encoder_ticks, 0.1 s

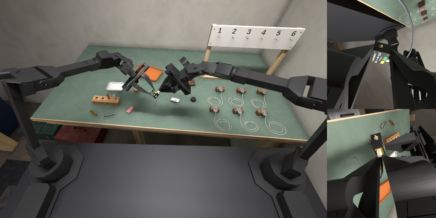R joints 52 13 88 42 39 31, 332 24 194, 8 79 -61, 1 61 79, 5. L joints 33 21 86 63 81 -137, 342 71 173, -46 -75 -48, 58 -66 48, 24. Camera -131 2 640, 62 2 -78, 3 -100 0
2644,2198,3054,2531,2487,2399,5,2427,2287,3027,2764,2965,484,24

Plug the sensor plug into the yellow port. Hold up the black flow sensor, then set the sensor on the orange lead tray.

2645,2198,3055,2532,2484,2397,1,2427,2287,3027,2763,2965,484,20
